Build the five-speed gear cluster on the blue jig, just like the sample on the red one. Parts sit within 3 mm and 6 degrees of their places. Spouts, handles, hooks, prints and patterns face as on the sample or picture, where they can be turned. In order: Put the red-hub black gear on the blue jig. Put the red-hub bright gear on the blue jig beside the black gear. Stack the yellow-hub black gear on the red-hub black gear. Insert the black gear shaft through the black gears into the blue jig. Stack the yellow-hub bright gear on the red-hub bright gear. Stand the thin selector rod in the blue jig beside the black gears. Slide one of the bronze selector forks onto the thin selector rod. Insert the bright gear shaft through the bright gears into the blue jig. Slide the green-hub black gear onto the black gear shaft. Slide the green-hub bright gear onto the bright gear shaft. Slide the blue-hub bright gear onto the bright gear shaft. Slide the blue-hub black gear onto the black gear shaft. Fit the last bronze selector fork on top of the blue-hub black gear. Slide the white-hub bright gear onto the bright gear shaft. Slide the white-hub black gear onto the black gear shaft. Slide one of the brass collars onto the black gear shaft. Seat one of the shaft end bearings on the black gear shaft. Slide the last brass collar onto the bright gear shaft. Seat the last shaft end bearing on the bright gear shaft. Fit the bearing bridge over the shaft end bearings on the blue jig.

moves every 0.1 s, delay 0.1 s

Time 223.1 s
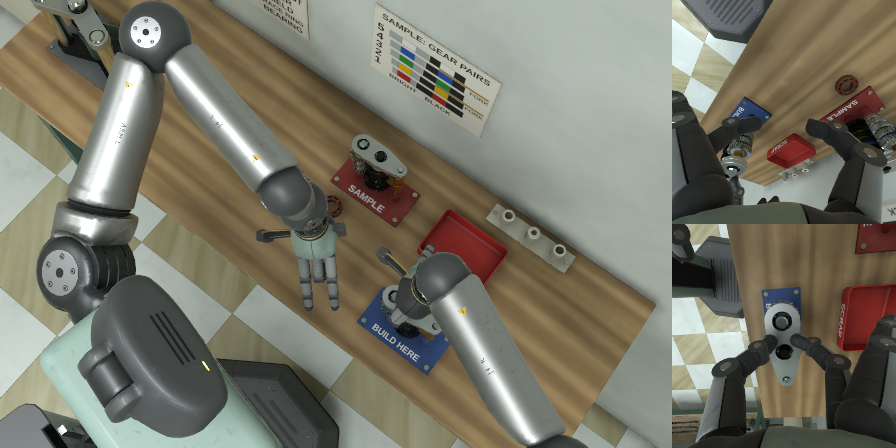C570 R530819330485598510561501580014t500483645i523601631m500515647r477602629e565733255 L493821353512599500500500600046t500533629i523398630m500469630r477397629e435724401

R500511498m500499500
R500513498
Rm500498501
R500513498t500501501m500497501
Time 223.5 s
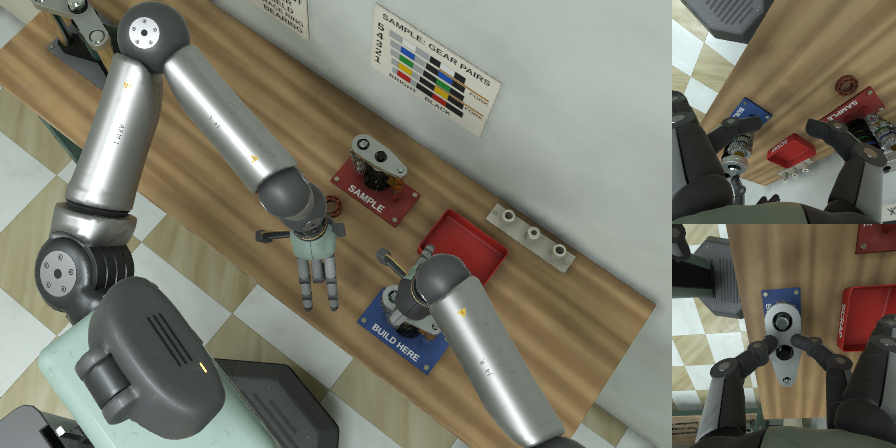C570 R529820330485598510561501579015t500483644i523601631m500515646r477602629e565734255 L493821353512599500500500600046t500533629i523398630m500469630r477397629e435724401

Rt500501502m500496502
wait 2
R499515498
R499517498
hold
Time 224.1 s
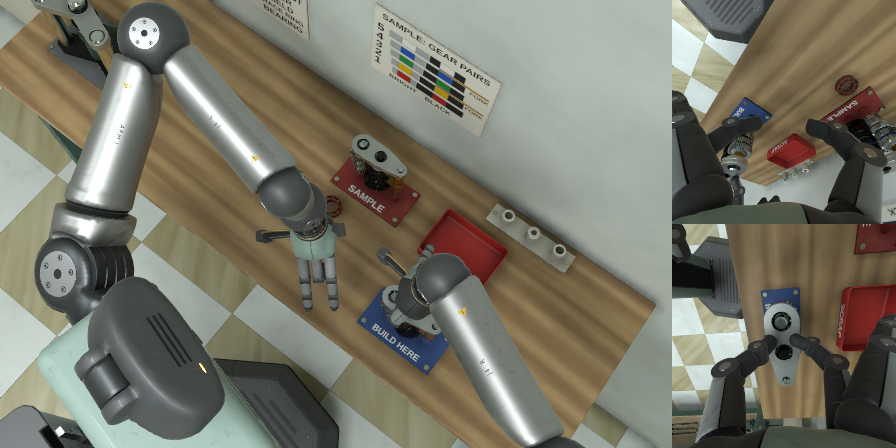C570 R530819330485598510561501579014t500483645i523601631m500514647r477602629e565733255 L493821353512599500500500600046t500533629i523398630m500469630r477397629e435724401

hold
R499506497t500501500i500501499m500501500
R499495497m500501500e498494498
R499486498t500499500i500501500m500500499
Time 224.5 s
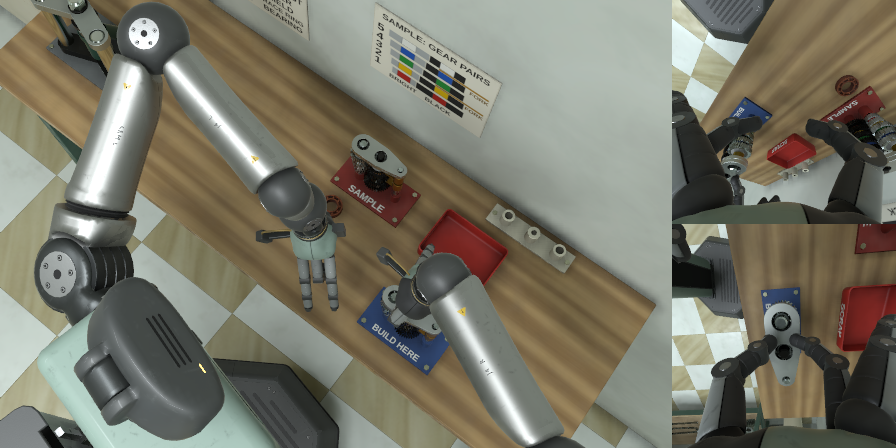C570 R530819330485598510561501580014t500483645i523601631m500514647r477602629e565733255 L493821353512599500500500600046t500533629i523398630m500469630r477397629e435724401

R499479498t500498500i500501499m500502500
R503476495t500495500i500502498m500505500
R509478493t500492500m500508500e496483488
R520489489t500489500m500510500e497485483
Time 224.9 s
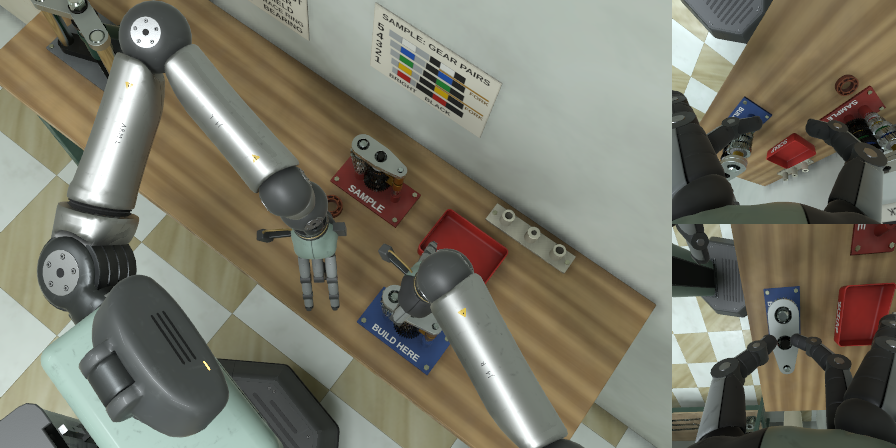C570 R531812329485598510561501580017t500482645i523601631m500516647r477602629e564729252 L493821353512599500500500600046t500533629i523398630m500469630r477397629e434724400

R529502485t500488500m500511500e501496480
R535515481t500488500m500512500e507510478
R537524480t500488500m500512500e508515480
R536529479t500488499m500512499e508517482
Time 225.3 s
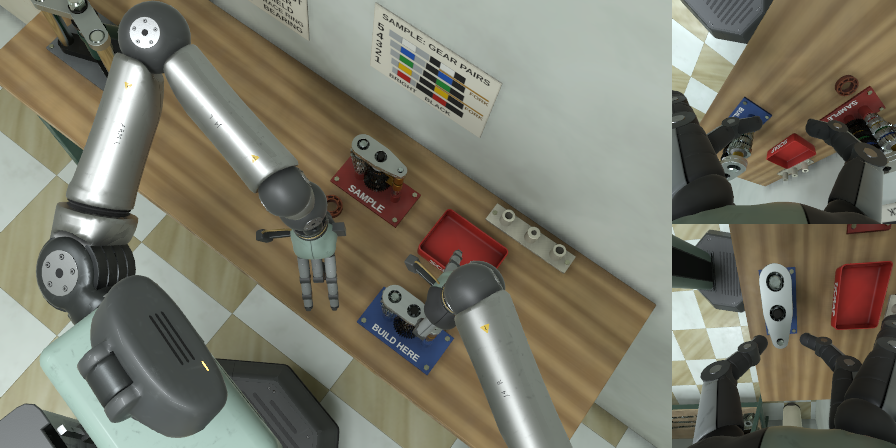C570 R542812323485598510561501580041t500470646i523602629m500528647r477602629e564727243 L493821353512599500500500600046t500533629i523398630m500469630r477397629e434724400

R535531480t500487499m500512499e507517483
R534530481t500487500m500512500
R534531481t500487500m500512500
R532528482t500487500m500512500
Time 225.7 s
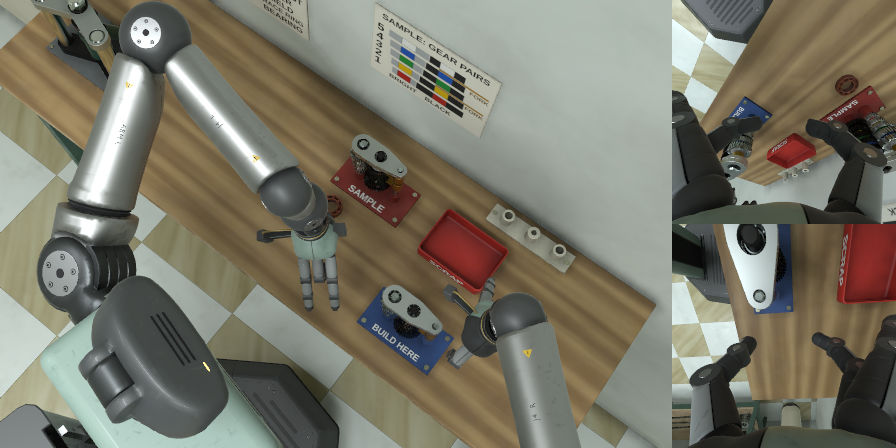C570 R560827314485598510561501580073t500454645i523602629m500544647r477602629e568736234 L493821353512599500500500600046t500533629i523398630m500469630r477397629e434724400

R530524484t500487500m500511500
R523517487m500508500
R515510491t500495500m500505500
R507504495
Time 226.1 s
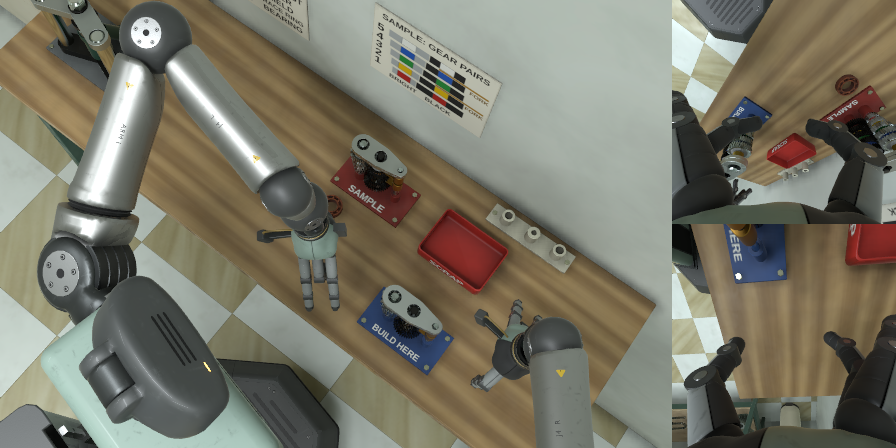C570 R572837307485598510561501580098t500441645i523602629m500556647r477602629e569741231 L494821353512599500500500600046t500533629i523398630m500469630r477397629e434724400

hold
R499499500
hold
hold
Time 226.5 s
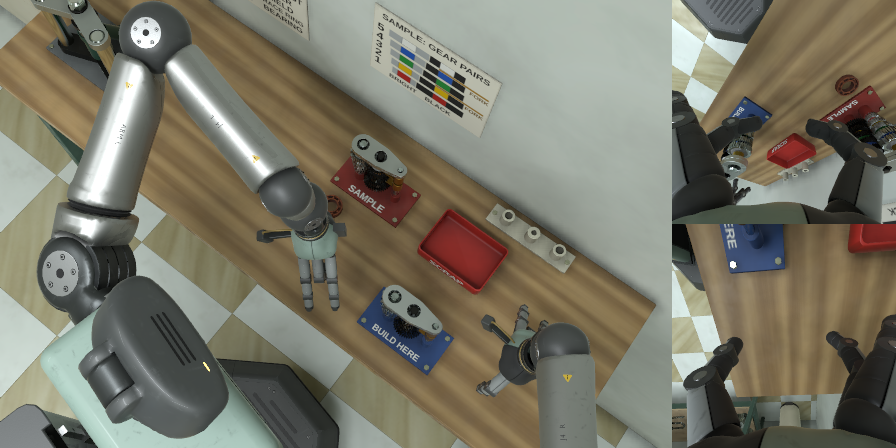C570 R574838306485598510561501580100t500441645i523602629m500558647r477602629e569741230 L494821353512599500500500600046t500533629i523398630m500469630r477397629e434724400

hold
hold
hold
hold
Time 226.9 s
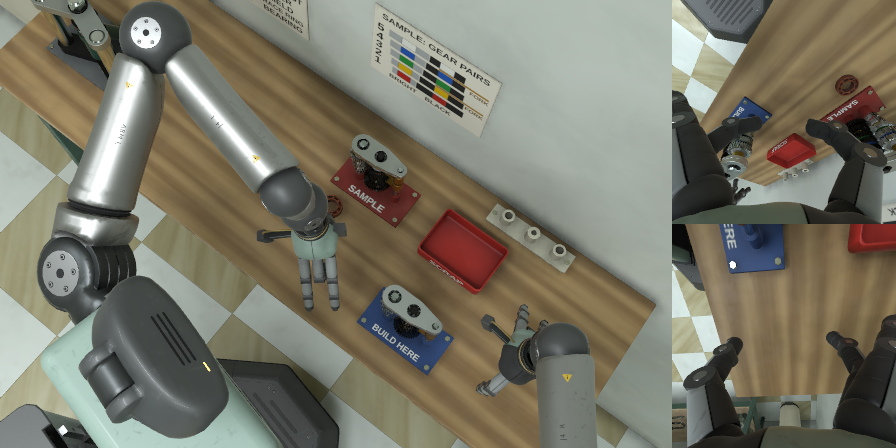C570 R574838306485598510561501580100t500441645i523602629m500558647r477602629e569741230 L494821353512599500500500600046t500533629i523398630m500469630r477397629e434724400

hold
hold
hold
hold
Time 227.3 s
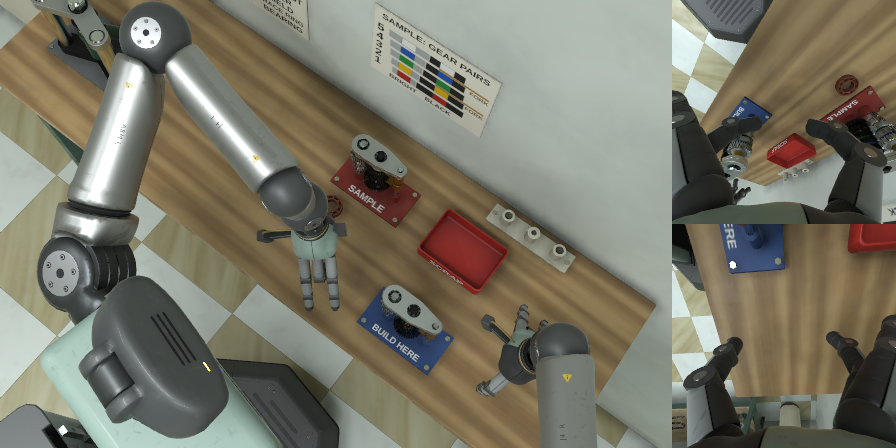C570 R574838306485598510561501580100t500441645i523602629m500558647r477602629e569741230 L494821353512599500500500600046t500533629i523398630m500469630r477397629e434724400

done
